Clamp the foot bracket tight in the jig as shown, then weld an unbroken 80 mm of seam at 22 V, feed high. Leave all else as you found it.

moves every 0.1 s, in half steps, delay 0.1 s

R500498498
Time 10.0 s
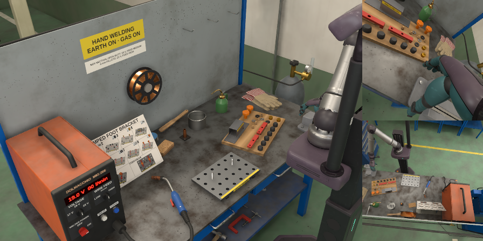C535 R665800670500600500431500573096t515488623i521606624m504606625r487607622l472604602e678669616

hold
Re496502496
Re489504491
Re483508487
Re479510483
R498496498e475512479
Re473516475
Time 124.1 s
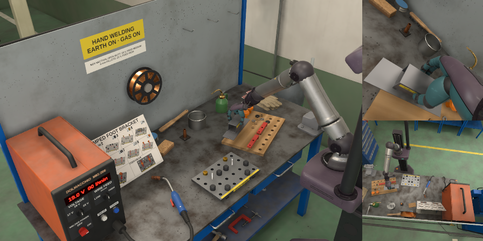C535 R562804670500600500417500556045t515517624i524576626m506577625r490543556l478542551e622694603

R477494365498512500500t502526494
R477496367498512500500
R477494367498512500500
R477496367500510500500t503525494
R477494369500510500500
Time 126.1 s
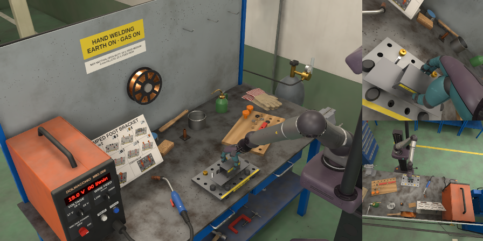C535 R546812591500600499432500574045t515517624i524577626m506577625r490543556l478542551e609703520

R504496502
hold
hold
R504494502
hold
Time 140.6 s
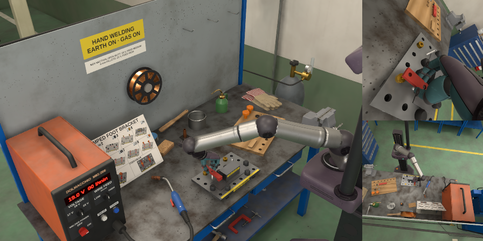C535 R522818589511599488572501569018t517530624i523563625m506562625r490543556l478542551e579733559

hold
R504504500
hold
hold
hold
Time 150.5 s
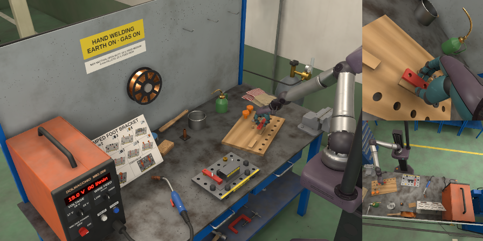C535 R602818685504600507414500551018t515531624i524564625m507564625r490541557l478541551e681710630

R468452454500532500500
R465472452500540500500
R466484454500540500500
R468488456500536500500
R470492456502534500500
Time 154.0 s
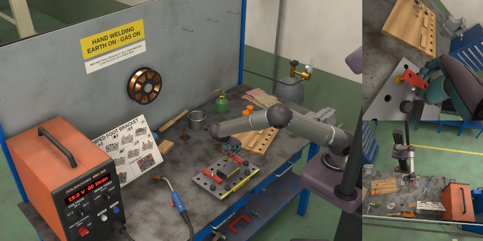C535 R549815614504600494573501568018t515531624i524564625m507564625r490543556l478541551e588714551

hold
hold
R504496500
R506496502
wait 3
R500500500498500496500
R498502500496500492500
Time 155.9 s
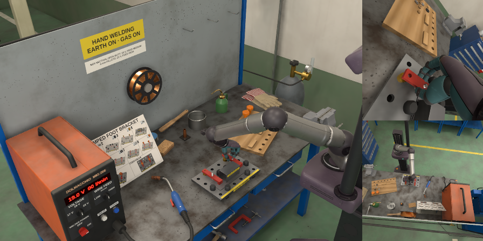C535 R549821614509599491574499567018t515531624i524564625m507564625r490543556l478541551e585720553

hold
R502498500
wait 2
R502500500500504500500
R502502500500506500500
R502508500500506500500
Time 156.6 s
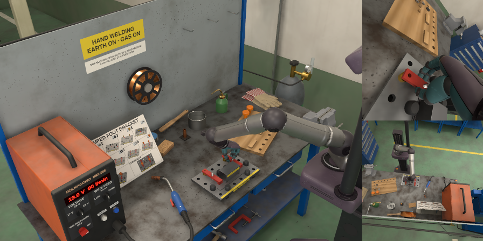C535 R549822614509599491575499567018t515531624i524564625m507564625r490543556l478541551e584720554

R502510500
R502514500
R502512500
R502508500
hold
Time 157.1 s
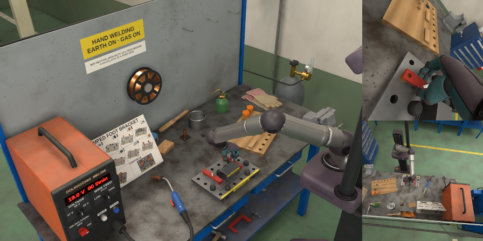C535 R549824614509599491576499565018t515531624i524564625m507564625r490543556l478541551e583722554

hold
R502502500t502516495i499491498m499491497
Rt501500500i500499500m500499500
Rt500498500i500502500m500502500
Rt500496500i500504500m500504500
Rt500496500i500504500m500504500
hold
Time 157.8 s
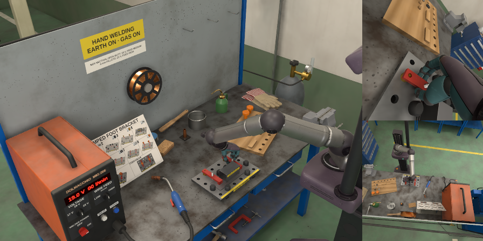C535 R549825614509599491576499565024t515528624i524567625m507567625r490543556l478541551e583723554

R504498500t500497500i500501500m500501500r500499502l500499502
Rm499500500r500498506l500498505
R502488500r500499504l500499504
R502468500r500497504
R504440502r500498504l501500502
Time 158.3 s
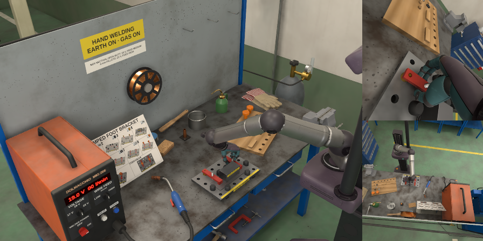C535 R549825614509599491576499565030t515524624i524569625m507570626r490541560l478540555e583723554

R506412504
R515410513500494500500t500488501i500513500m500512500
R524424529500484500500t500476501i500525500m500524500r500501502l500500502
R534452544498472502500t500467499i499529500m500529501
R541472554498462502500t500475498i499520499m500525499
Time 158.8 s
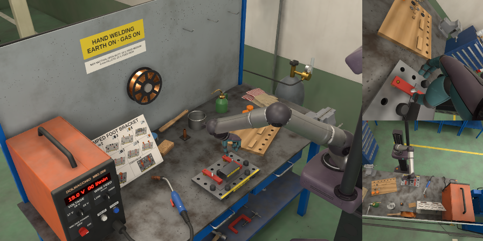C535 R550809616509599491574499568055t515513625i524582626m506582626r490540565l479540558e588713554

R545486560498456504500m500514499l500500501
R549494564500452504500i500506499
R551496565500452504500l501499501
R551498565500454504500
R552498567500454504500
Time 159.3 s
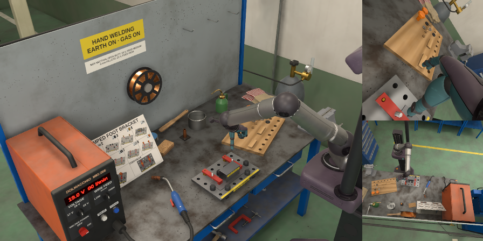C535 R560806629509599493548502587096t515488623i524605624m507606625r490540566l478539559e596703556

R552500567500454504500
R552498567500452504500
R552498567500454504500
R552498567500454504500
R552498567500454504500
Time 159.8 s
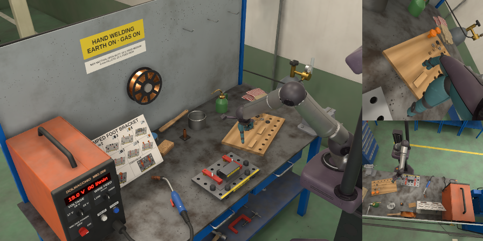C535 R570806644509600495515503599096t515488623i524606624m506606625r490540566l479539560e603695563

R552500567500454504500
R554500567500454504500
R554500567500454504500
R552498567498452504500
R551498565498454504500
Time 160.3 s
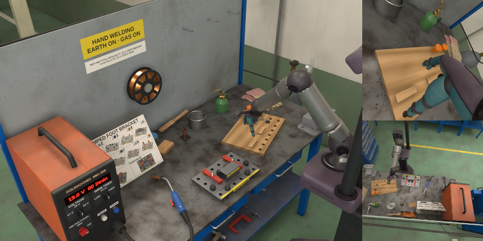C535 R581806659508600498480504598096t515488623i524606624m506606625r490540566l479539560e613690579

R549496564500456504500
R547498562500458504500
R545498558500460504500e621504602
R545498558498462504500e631514599
R545498560498460504500e639528595
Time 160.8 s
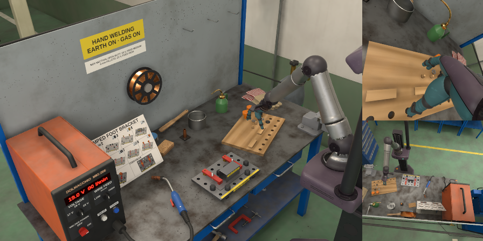C535 R591807673507600499449504586096t515488623i524606624m506606625r490540566l479539560e636687602

R547498564498458504500e653544594
R549498566498456506500e661562590
R552496567500454506500e663578584
R552496569500454506500e652592574
R552496569500452506500e633602563
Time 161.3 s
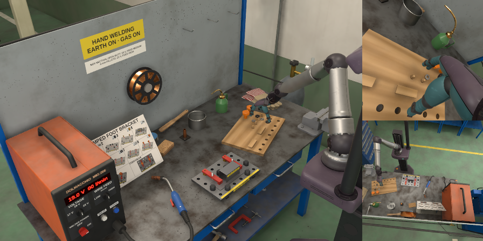C535 R600807686505600500425504566096t515488623i524606624m506606625r490540566l479539560e667697621

R552496569498452504500e611608554
R552498567498454504500
R549498564498456504500
R545500558500460504500
R536500546500466504500
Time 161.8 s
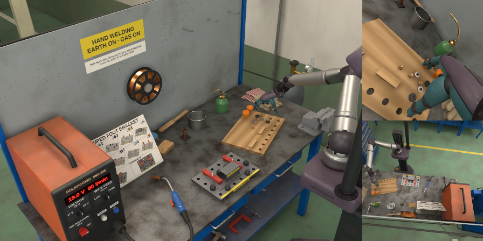C535 R611806701502600500407502536096t515488623i524606624m506606625r490540566l479539560e690719633

R528500535500474502500
R517500521500484502500
R509498510500492500500
R502498500
hold
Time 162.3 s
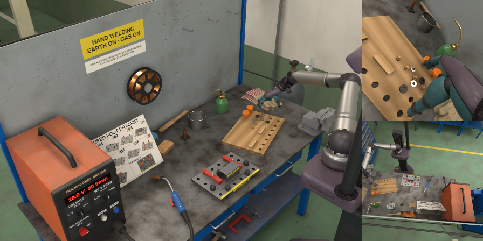C535 R617806709500600500402500518096t515488623i524606624m506606625r490540566l479539560e692730637

hold
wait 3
R498498496
R496498494
hold
hold
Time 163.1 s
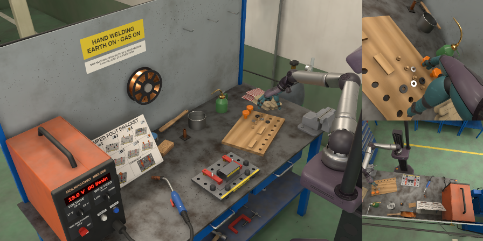C535 R617806709500600500402500518096t515488623i524606624m506606625r490540566l479539560e692729637

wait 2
Rm500499500
Ri497500500m499485500
Ri494500500m498459487
Ri493500500m499445464
Ri495499500m501458453
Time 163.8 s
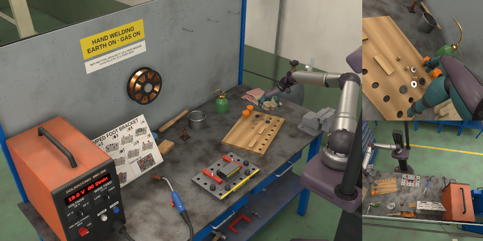C535 R616806709500600500402500518093t515488623i520606624m505585623r490540566l479539560e692729637

Ri497500500m501481465
hold
Rm500499495
hold
R500508498t500512501i500489501
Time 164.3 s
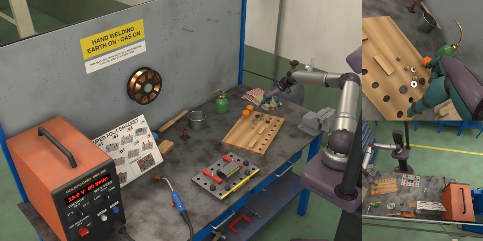C535 R616806709500600500402500518072t515488623i515604624m506543574r490540566l479539560e692729637

R500528498i500488501
R500550498t500512500i500488499
R500570496t500509496i500488489
R500574496t501512489i501487482
R500566496t501512483i501490485
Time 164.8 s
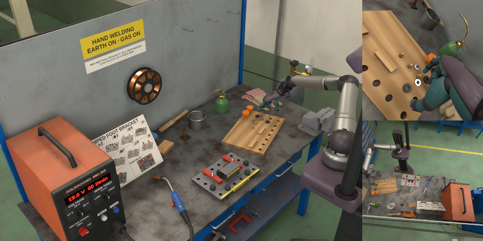C535 R616816709500600500402500518043t515505622i515583619m506543574r490540566l479539560e692733639

R500546498t501510487i501492493
R502524498t500507493i500496499
Rt500503498i501497500
Ri500499500
Rt500504499i500496499m500500499r500500499l500500499
Rt500501500i500498500m501500500r499500500
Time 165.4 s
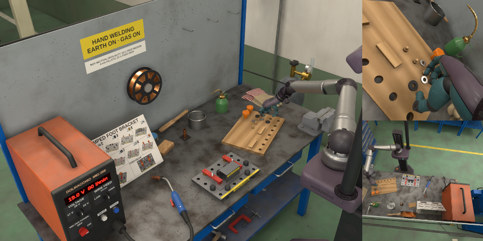C535 R617823709500600500402500518025t516519607i517573608m506543574r490540566l479539560e691738640

R500500496t500501500i500501500r500500501l500501500
R500510496r500500501l500500501
R500520496
R500528496
R500530496m499500500
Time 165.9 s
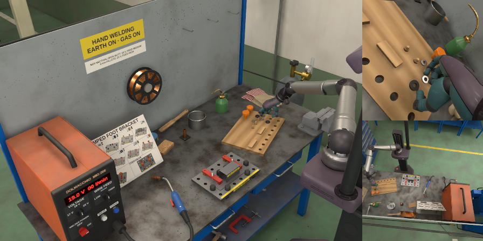C535 R617825709500600500402500518023t516520607i517573607m507543574r490540566l479539560e692739641

R500528496
R500526498
R500526498
R500524498
R502516498
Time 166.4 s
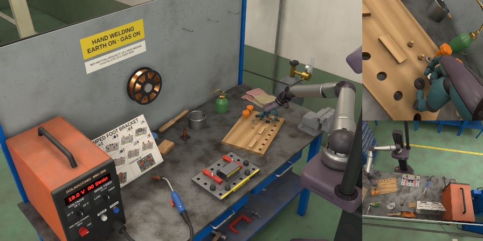C535 R617832708500600500402500518023t517520607i517573607m506543574r490540566l479539560e691743642

hold
hold
Rt501505500i501495500
hold
Ri500495500
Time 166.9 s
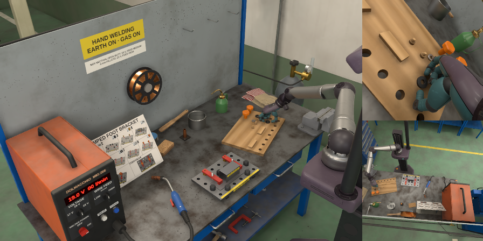C535 R617834708500600500402500518021t517521607i517572607m506543574r490540566l479539560e691745642

Rt500502500i500495500
Ri500495500
Rt500502500i501495500
Rt500503500i500495500
Rt500500499i500499499
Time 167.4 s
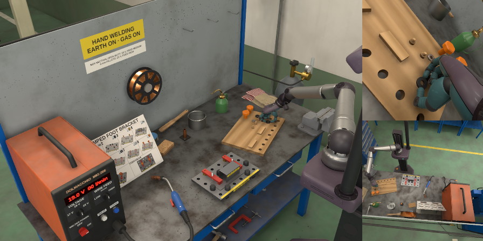C535 R617834708500600500402500518013t517526607i518565608m506543574r490540566l479539560e691745642

Rt500502498i500497498m500500499r500500498l500500498
Rt500505498i501495498m501500497r500500497l501500497
Ri501495498r500500497
Rt500506498i501493497m500500497r500500497l501501497
Ri501493497m500500497r500500497
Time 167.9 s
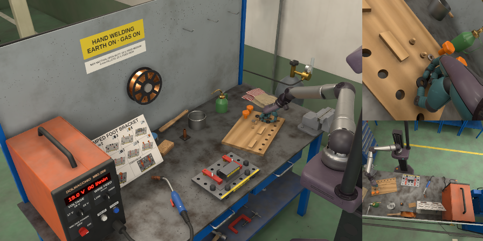C535 R617834708500600500402500518011t517527606i518564608m507543571r490540564l479539557e691745642

Rm500500497r500500497l501500498
Rm500500497r500500497l500500498
hold
Rm500500497r500501497l500500498
R498496498
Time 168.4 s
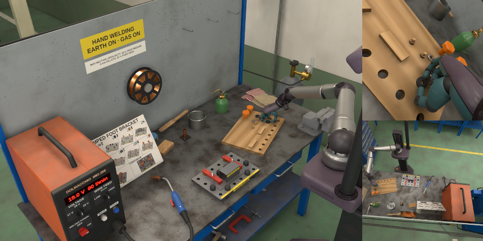C535 R617834708500600500402500518011t517528607i518564608m506543567r490540559l479540554e691744642

R498488498m500500497l500501498
R500482498
R500476498m500501498r500501499
R502470498
R500462498m500502499r499501499l500501499e506486496
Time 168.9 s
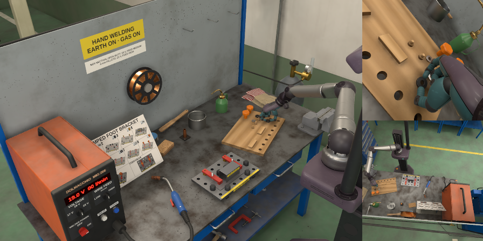C535 R617830709500600500402500518012t517528607i518564608m506544563r490541557l478541551e691742641

R500448498
R500430496
R493412486r500502499
R478400469500502500500
R459412446500506500500
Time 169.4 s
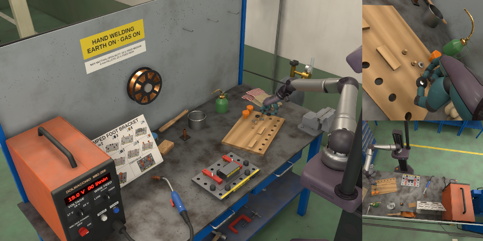C535 R616818708500600500402500518012t517528607i518564608m506545562r490543556l478542551e692736639

R442440419500512500500
R429470402500516500500
R422488394500516500500
R420496390500516500500
R420498390498516500500
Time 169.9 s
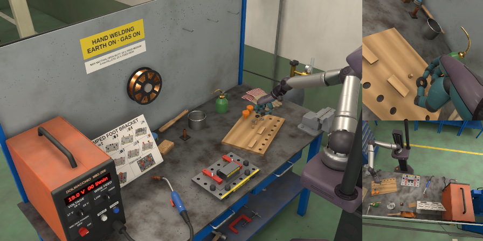C535 R602808690500600500404500527012t517528607i518564608m506545562r490543556l478542551e689718633

R422498390500516500500
R422498392500516500500
R422498390500516500500
R420498392500518500500
R420498390500518500500
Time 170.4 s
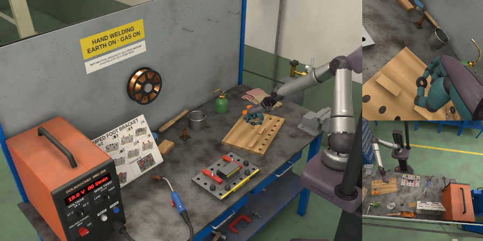C535 R585808667500600500408500539012t517528607i518564608m506545562r490543556l478542551e672701625

R420498392500516500500
R422498394500516500500
R427496398500516500500
R429496402502514500500
R431496403502514500500
